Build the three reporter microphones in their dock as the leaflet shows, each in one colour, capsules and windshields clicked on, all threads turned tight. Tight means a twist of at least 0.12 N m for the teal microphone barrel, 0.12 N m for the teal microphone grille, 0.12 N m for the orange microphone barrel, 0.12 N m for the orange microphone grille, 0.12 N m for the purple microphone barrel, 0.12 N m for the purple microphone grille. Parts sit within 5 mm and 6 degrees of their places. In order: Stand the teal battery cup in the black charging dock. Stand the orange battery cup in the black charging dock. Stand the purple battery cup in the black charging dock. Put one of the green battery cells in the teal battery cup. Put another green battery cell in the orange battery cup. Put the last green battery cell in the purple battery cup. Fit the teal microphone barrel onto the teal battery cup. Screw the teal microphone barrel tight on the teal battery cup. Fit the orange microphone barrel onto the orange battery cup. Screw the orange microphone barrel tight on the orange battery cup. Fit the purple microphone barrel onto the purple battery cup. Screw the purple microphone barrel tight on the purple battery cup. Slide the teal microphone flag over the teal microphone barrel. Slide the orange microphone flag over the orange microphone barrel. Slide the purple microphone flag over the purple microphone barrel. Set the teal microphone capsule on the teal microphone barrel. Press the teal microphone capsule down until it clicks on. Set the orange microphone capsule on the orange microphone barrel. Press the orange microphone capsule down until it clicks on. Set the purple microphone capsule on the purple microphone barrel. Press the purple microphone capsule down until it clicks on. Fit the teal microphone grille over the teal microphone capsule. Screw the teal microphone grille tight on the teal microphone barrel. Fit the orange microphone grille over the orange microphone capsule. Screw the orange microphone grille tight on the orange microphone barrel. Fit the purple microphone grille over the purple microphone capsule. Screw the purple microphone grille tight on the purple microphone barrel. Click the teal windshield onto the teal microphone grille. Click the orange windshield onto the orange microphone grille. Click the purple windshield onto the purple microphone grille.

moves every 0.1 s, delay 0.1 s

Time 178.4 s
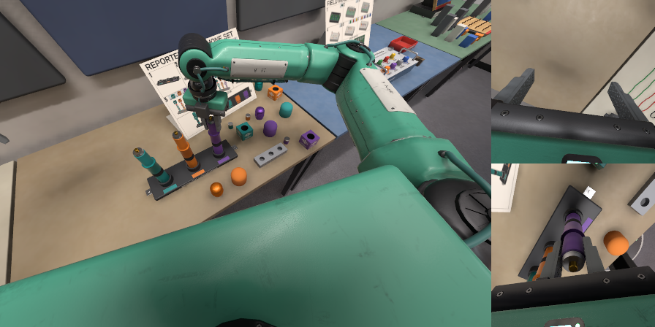C560 R474604343499600501595501469029e566562357 L362571292500600500443500418110e342551209

hold
hold
hold
hold
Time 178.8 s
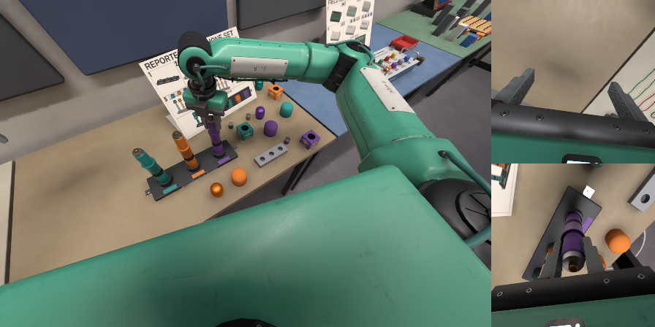C560 R475603342499600500596501473029e566562356 L362571292500600499443500418110e342550208

R501500499500500500521
hold
hold
hold
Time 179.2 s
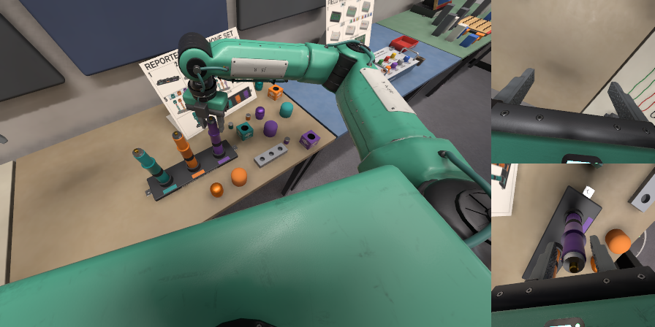C560 R475604342499600500596501473050e566562356 L362571292500600500443500418110e342550208

hold
R501493499
R501484499
R501471499e498481501
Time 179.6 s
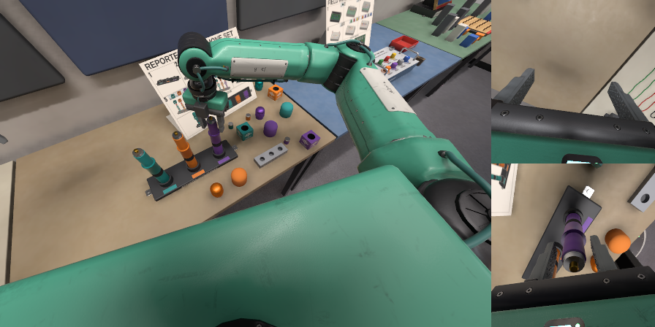C560 R475600342499600500596501473050e565560356 L362571291500600500443500418110e342550208

R502459499500500500524e498464500
R504459501500494500500e501464499
R507470505500486500500e504475498
R511483511500474500500e511479497
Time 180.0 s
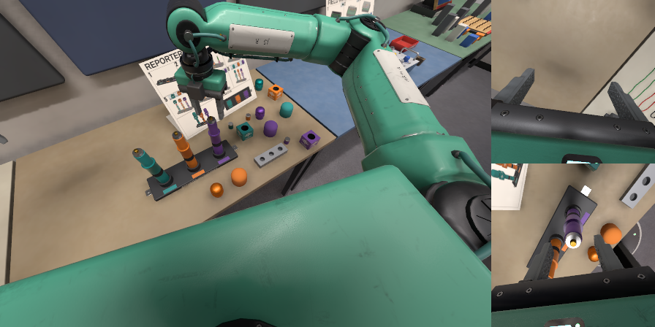C560 R476585343500600500599501484074e567546356 L362571292500600500443500418110e342550208

R516493516500462500500e516491498
R519498518500455501500e518504499
R519501518500453500500e516509499
R518503518500453500500e517507498
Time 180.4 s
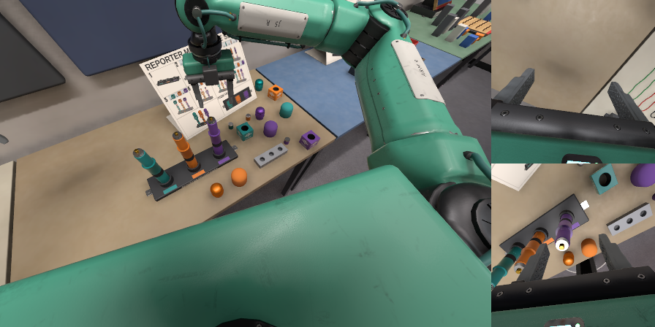C560 R482584350499600500593501538074e574546355 L362572292500600499443500418110e342551208

R517505518500455500500e515508498
R517515517501457500500
R516531515501460500500
R516542515500462500500
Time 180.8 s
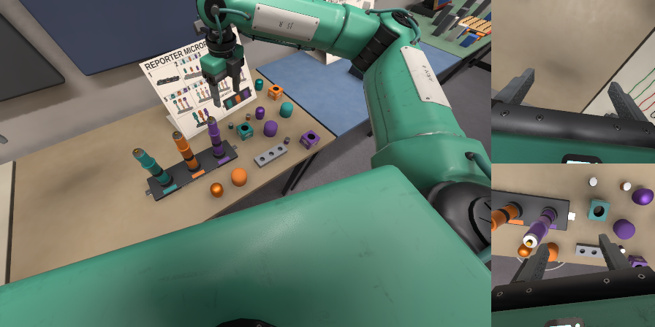C560 R489589358499600501549500587074e582551354 L362571292500600500443500418110e342550208

R515546515500462500500
R515548515500461500500
R515548515500461500500
R515546514501464500500
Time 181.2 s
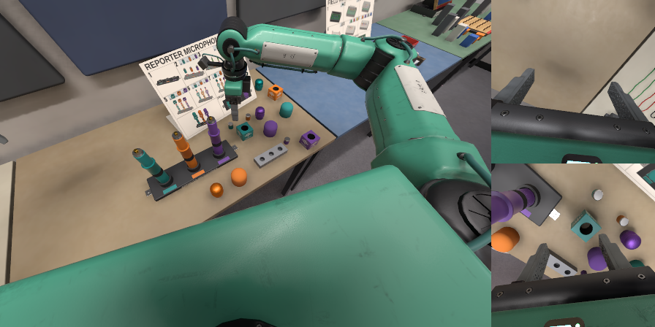C560 R495612365499600500486500599074e588562353 L362571291500600500443500418110e342550208

R513542513501467500500
R511532510500474500500
R507520507500483500500
R504510503501491500500
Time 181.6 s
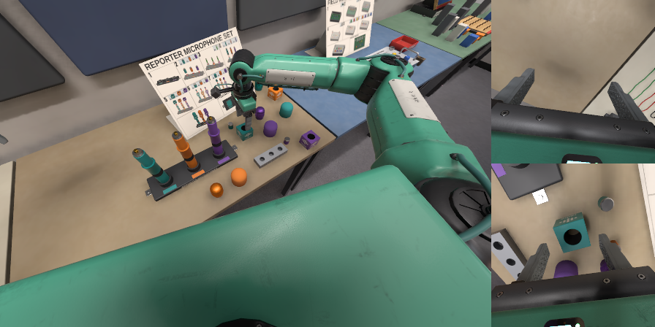C560 R499626370499600500451500587074e591568351 L362571291500600500443500418110e342550208

R502503500
R501500499500499500500
hold
hold
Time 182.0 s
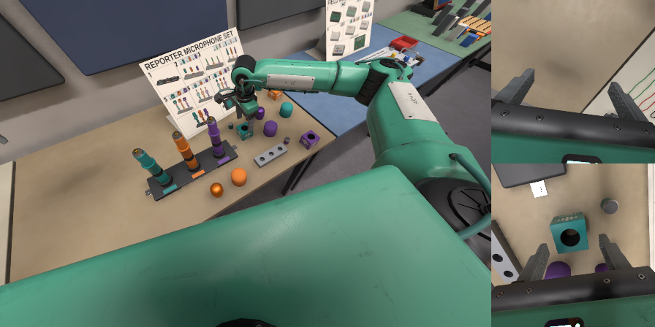C560 R500628371500600500446499584074e591569351 L362571291500600500443500418110e342550208

R501502498
R501508496
R501513496
R501515497
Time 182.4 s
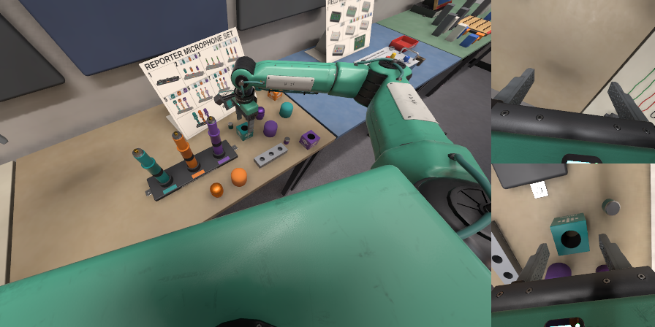C560 R500630370500600500446499584074e591570351 L362571291500600500443500418110e342550208

R501516499e498504500
R501516500
R501512500
R501508499
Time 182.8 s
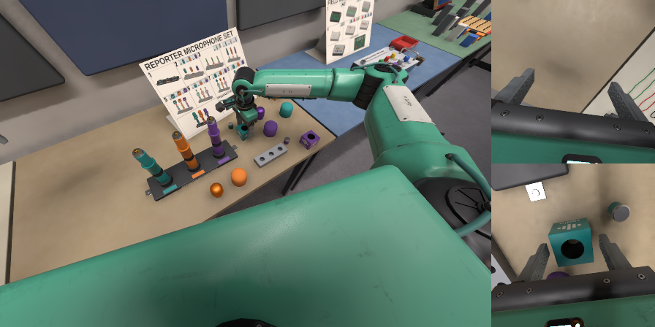C560 R500637369500600500446500584074e591572350 L362571291500600500443500418110e342550208

R502504499
hold
R501500499
R501499499500500500469
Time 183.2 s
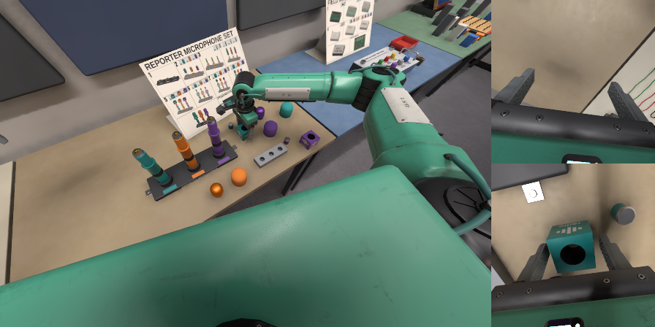C560 R500639369500600500446499584074e591573350 L362571291500600500443500418110e342550208

hold
R501499500
hold
hold
